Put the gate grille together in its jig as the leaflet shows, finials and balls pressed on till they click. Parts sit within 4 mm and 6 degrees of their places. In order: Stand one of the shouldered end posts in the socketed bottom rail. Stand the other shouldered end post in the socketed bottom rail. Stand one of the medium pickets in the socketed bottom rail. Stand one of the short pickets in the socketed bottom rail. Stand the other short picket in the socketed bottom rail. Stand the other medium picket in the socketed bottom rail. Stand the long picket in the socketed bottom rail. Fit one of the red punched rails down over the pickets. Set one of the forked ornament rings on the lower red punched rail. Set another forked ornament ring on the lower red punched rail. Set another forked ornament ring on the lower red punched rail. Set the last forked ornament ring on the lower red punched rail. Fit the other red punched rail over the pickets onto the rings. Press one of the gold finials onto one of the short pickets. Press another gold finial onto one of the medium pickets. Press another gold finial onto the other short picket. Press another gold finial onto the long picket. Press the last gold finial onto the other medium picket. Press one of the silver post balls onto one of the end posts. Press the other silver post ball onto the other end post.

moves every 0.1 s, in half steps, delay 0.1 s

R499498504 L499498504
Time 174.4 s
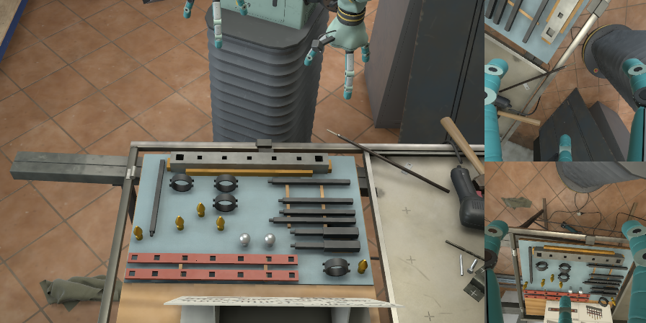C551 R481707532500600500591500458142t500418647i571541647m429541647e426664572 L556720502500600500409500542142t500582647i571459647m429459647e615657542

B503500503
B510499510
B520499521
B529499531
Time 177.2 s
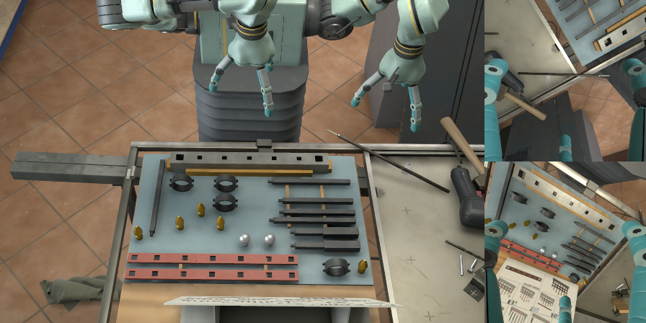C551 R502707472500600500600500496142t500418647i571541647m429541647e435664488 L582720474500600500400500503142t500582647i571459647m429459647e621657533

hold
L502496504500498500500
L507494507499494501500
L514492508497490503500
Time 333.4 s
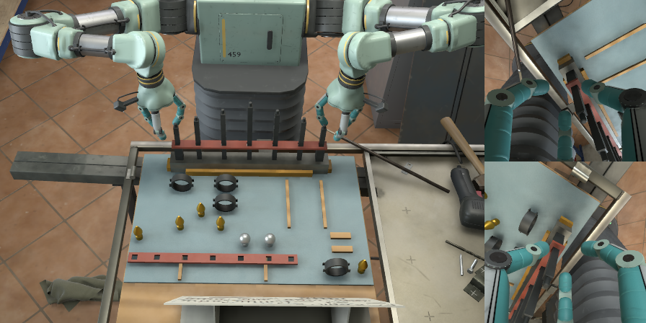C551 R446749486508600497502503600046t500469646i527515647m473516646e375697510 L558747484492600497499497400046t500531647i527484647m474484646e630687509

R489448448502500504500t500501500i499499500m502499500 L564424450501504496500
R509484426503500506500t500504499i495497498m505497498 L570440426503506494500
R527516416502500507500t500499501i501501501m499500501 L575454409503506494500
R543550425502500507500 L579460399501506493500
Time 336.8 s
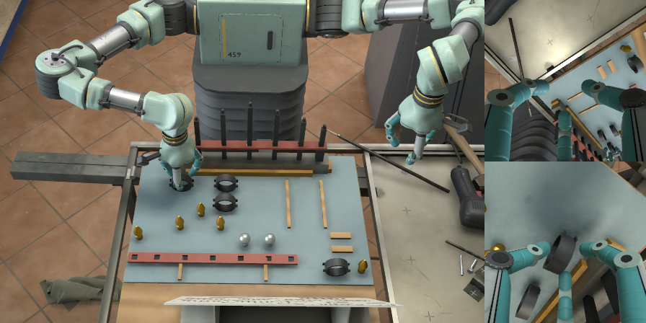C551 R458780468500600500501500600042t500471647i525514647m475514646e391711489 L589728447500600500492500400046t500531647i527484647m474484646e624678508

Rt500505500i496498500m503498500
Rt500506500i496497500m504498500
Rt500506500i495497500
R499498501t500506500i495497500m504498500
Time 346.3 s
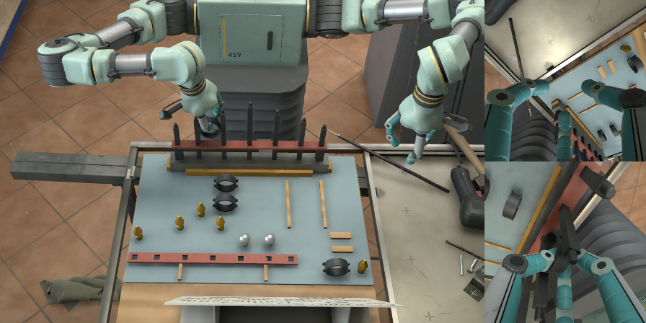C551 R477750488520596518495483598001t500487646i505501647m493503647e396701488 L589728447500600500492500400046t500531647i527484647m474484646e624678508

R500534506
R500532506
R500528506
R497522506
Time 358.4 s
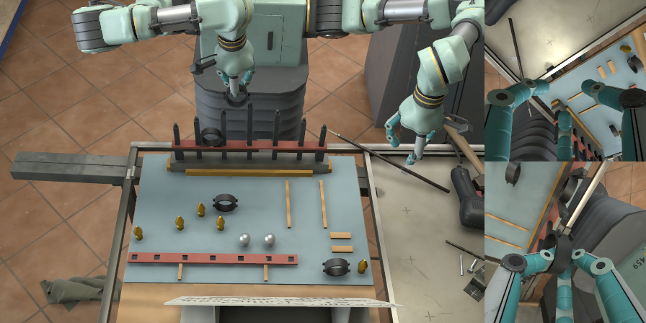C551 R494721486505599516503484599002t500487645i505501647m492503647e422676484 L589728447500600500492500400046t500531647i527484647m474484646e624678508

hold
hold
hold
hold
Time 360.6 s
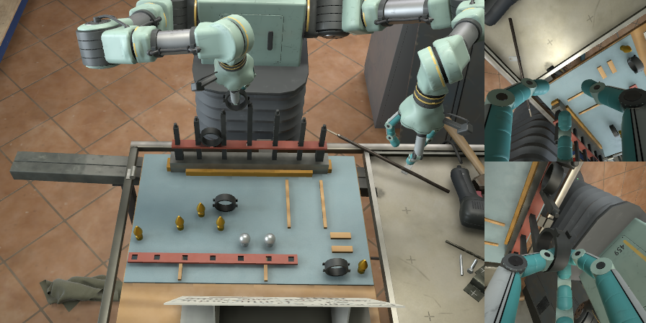C551 R494722487505591540500460592002t500487645i505501647m492503647e424683480 L589728447500600500492500400046t500531647i527484647m474484646e624678508

R499498504506502500500
hold
hold
hold
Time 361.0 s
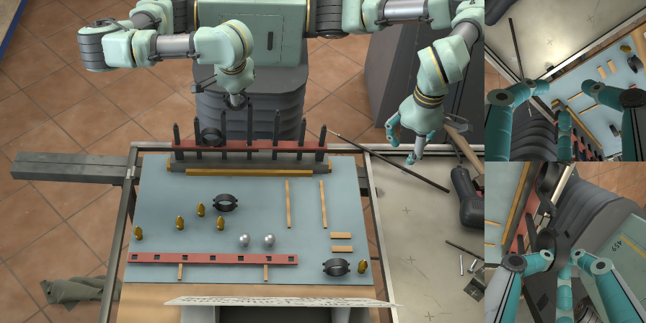C551 R494722487506590543502456590002t500487645i505501647m492503647e424683480 L589728447500600500492500400046t500531647i527484647m474484646e624678508

R497500503
R499504504
R499508504500502500500
R499514504
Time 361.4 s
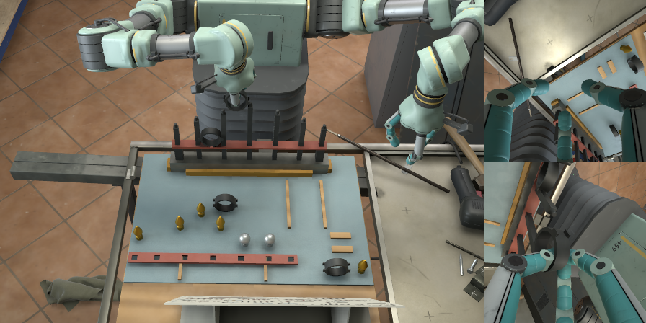C551 R494722488506590543501457590002t500487645i505501647m492503647e424684479 L589728447500600500492500400046t500531647i527484647m474484646e624678508

R499518504
R497522503
R497524503
R497526503
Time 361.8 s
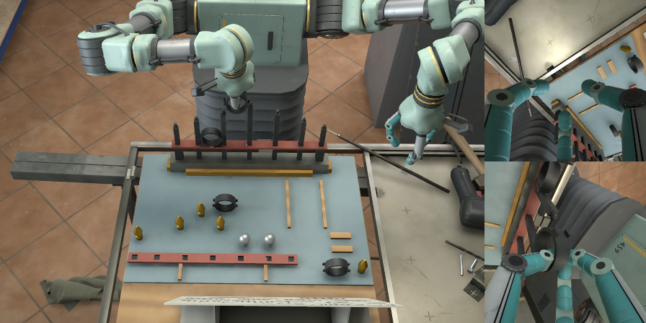C551 R494726488506590543502456590002t500487645i505501647m492503647e423686478 L589728447500600500492500400046t500531647i527484647m474484646e624678508

R499528504
R499528504
R497528503
R497528503
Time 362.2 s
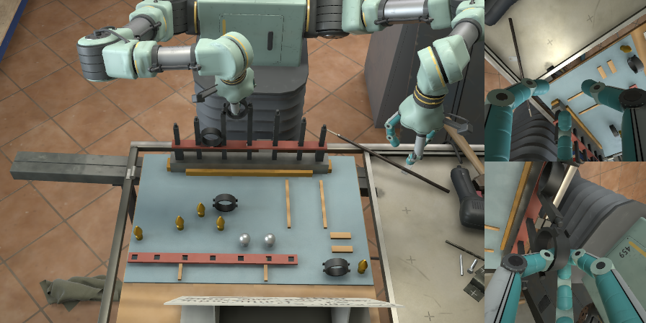C551 R494730488506590543502456590002t500487645i505501647m492503647e423689477 L589728447500600500492500400046t500531647i527484647m474484646e624678508

R497528503497500500500
R497528503490500499500
R497526503483498498500
R497524503472498495500
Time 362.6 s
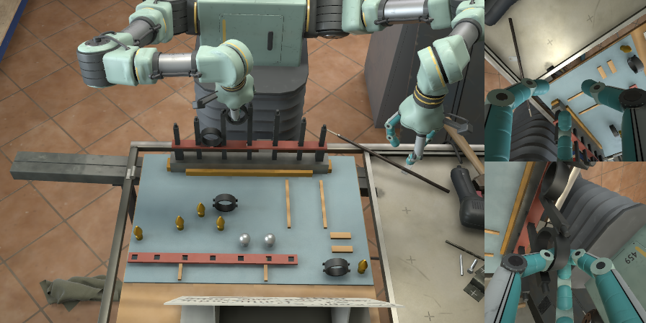C551 R494735488506591541502458591002t500487645i505501647m492503647e422692477 L589728447500600500492500400046t500531647i527484647m474484646e624678508

R497524503462498494500
R497524503455498493500
R497526503452498493500
R497526503450496494500
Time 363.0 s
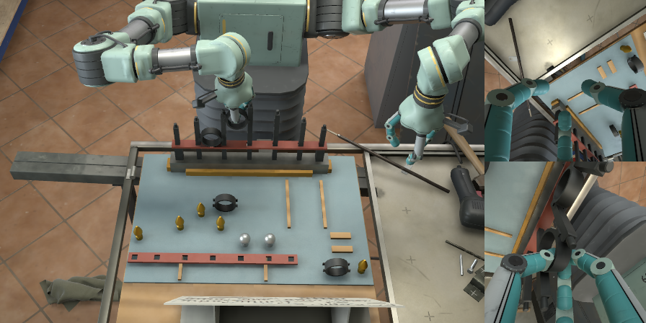C551 R494740487508597522500478597002t500487645i505501647m492503647e419691478 L589728447500600500492500400046t500531647i527484647m474484646e624678508

R497526503449496493500
R496526502449496493500
R496526502449496493500
R494526503450498492500
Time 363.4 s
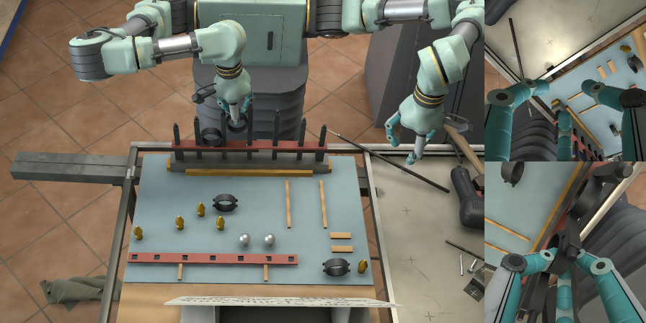C551 R494745486511599495498506600002t500487645i504501647m492503647e418689480 L589728447500600500492500400046t500531647i527484647m474484646e624678508

R496526504452498493500
R497528503456498494500
R499522501467498497500
R500516500480498498500
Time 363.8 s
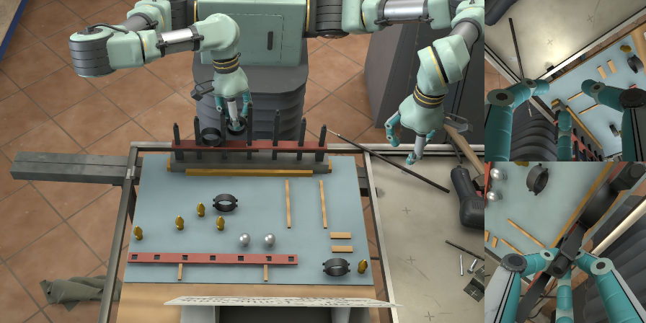C551 R494749485515594469497531595002t500486645i504501647m492503647e420687479 L589728447500600500492500400046t500531647i527484647m474484646e624678508

R500510500
hold
hold
hold
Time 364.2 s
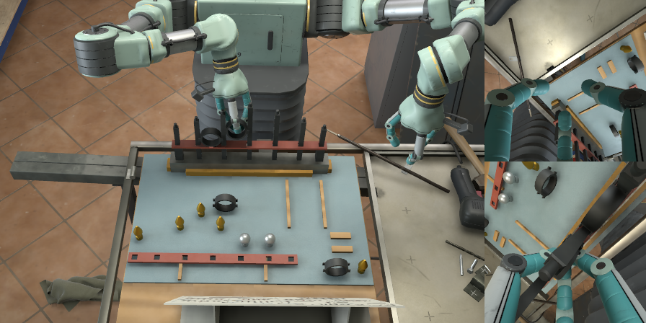C551 R494751485516592464497537593002t500486646i504502647m492503647e421687479 L589728447500600500492500400046t500531647i527484647m474484646e624678508

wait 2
L497502503
R497496503e495502506 L497510503e497512494
Re492506509 L497520503e497522494
Re489512514 L499530501e494532495
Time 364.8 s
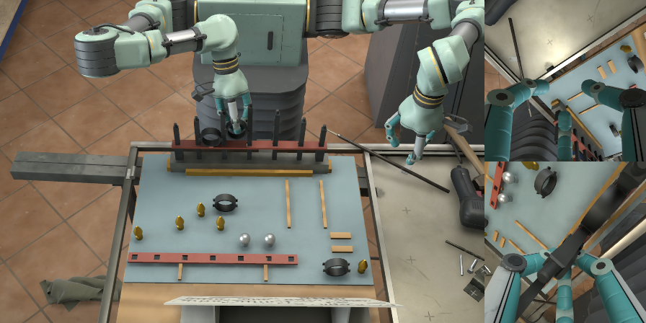C551 R494751485516592464497537593002t500486646i504502647m492503647e421687479 L589729447500600500492500400046t500531647i527484647m474484646e624679508

Re488518516 L499536501e494540495
Re486520517 L499542501e494546495
Re488522519 L497544503e497550494
Re488524519 L497546503e497552494
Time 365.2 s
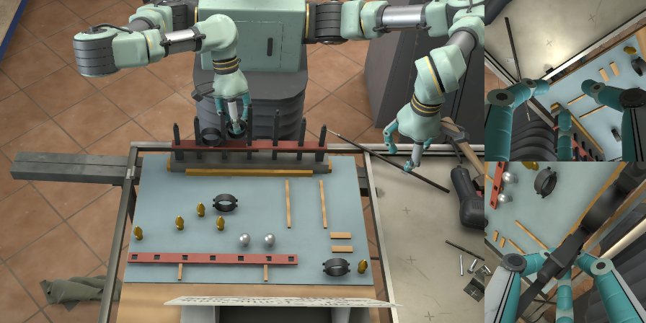C551 R494751485516592464497537593002t500486646i504502647m492503647e419689482 L589736447500600500492500400046t500531647i527484647m474484646e624686508

Re489524517 L497546503e497552494
R499498501e491524516 L497542503e497548494
Re492520514 L497536503e497540494
Re493516510 L497528503e496530496
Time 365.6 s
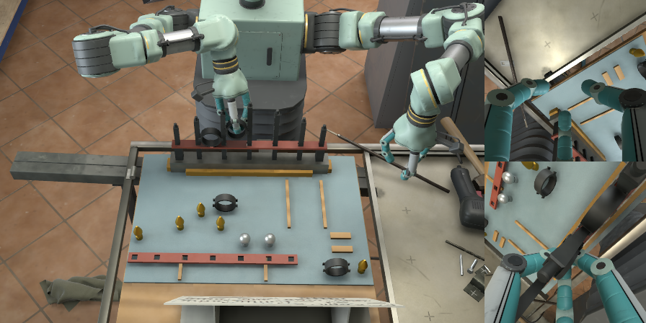C551 R494751485516592464497537593002t500486646i504502647m492503647e418693485 L589743447500600500492500400046t500531647i527484647m474484646e624694508

L497518503e496520496
Le496510496
hold
hold
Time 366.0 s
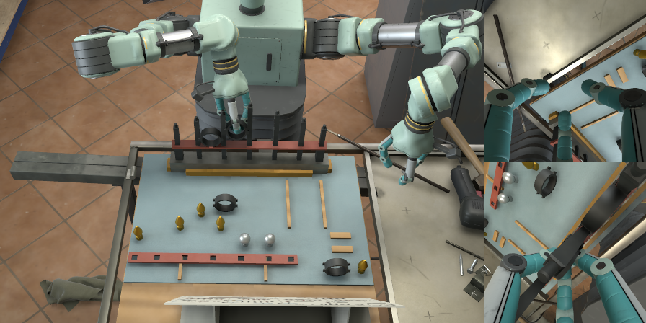C551 R494751485516592464497537593002t500486646i504502647m492503647e418694486 L589747447500600500492500400046t500531647i527484647m474484646e624697508

hold
R497504503
R497510503497500500500
R499516504
R497522506494500500500
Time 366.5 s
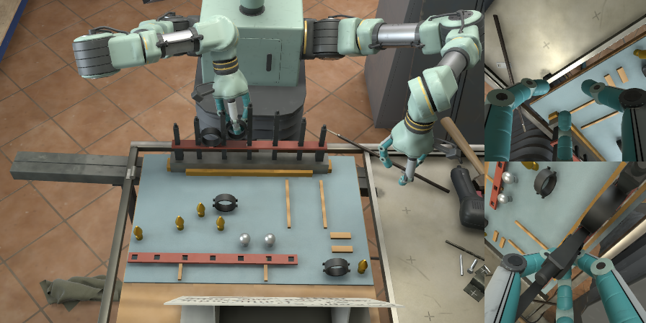C551 R494753485516592463497538593002t500486646i504502647m492503647e418694486 L589747447500600500492500400046t500531647i527484647m474484646e624697508

R497524506
R497524506494500500500
R497522506
R497518506496500499500
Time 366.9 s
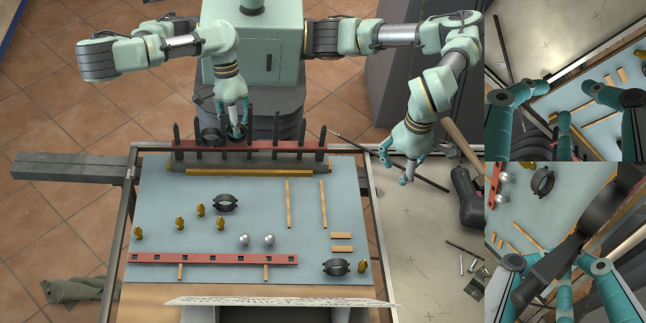C551 R494756485515591461497540592002t500486646i504502647m492503647e420696484 L589747447500600500492500400046t500531647i527484647m474484646e624697508

hold
hold
hold
hold
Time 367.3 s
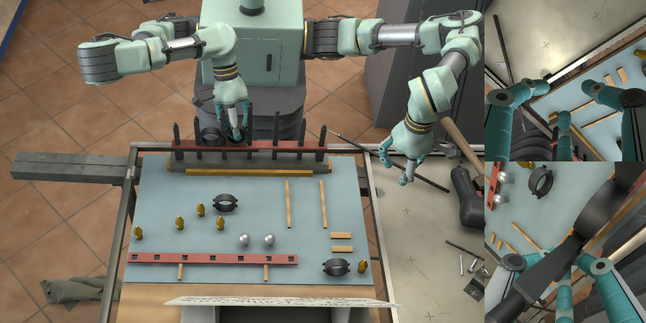C551 R494758486516590460497541591002t500486646i504501647m492503647e420696484 L589747447500600500492500400046t500531647i527484647m474484646e624697508

R500502503t500504499i492497496m508497496
R500504503t500512494i482491487m518491488
R501504501t500521488i472485476m528485477
R503502503t500523485i468484470m532484472
R502502504
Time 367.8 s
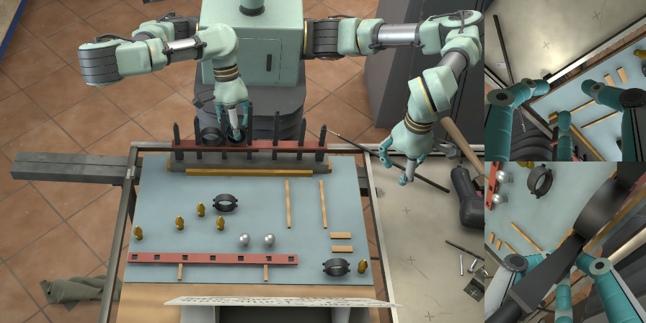C551 R494759486516590460497541591000t500490644i503500646m494500645e421697483 L589747447500600500492500400046t500531647i527484647m474484646e624697508

R500502503i469485471
Rt500512492i480491482m520492483
Rt500494500i504505497m498505497
Rt500481503i521515501m481514502
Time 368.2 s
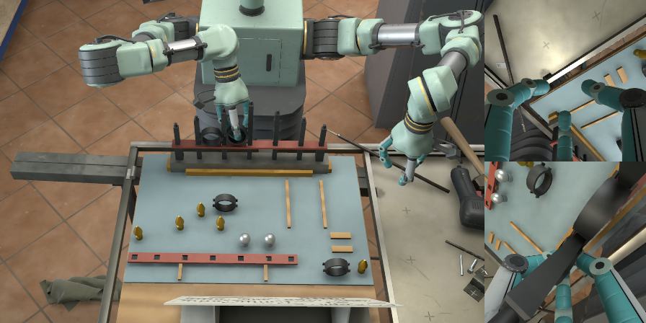C551 R494759486516590460497540591000t500489643i504500645m494501644e421697483 L589747447500600500492500400046t500531647i527484647m474484646e624697508

Rt500478503i524517501m480515502
Rt500480503i521513503m482512503
Rt500493501i510506501m490506501
hold
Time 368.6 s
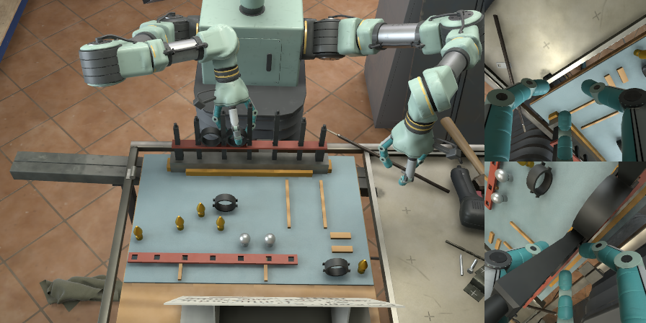C551 R495759486516590460497541591047t500467647i526515646m474515646e421697483 L589747447500600500492500400046t500531647i527484647m474484646e624697508

Rt500502500
R497498506
R499498507
hold
hold
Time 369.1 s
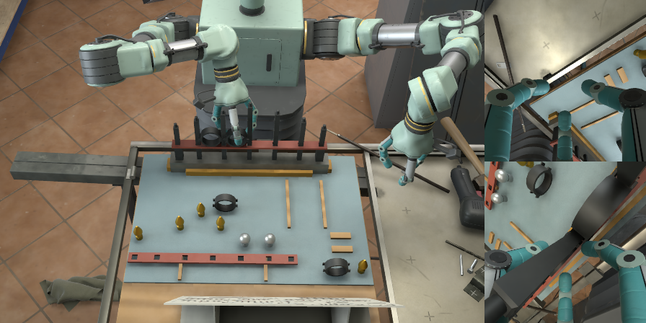C551 R494759486516590460497541591047t500468647i527516646m473516647e421697483 L589747447500600500492500400046t500531647i527484647m474484646e624697508

hold
hold
R497488503e497492500 L499488501e497492494
R497472503e497476500 L500472503e497476494
R497452503e496458502 L499450504e497456494
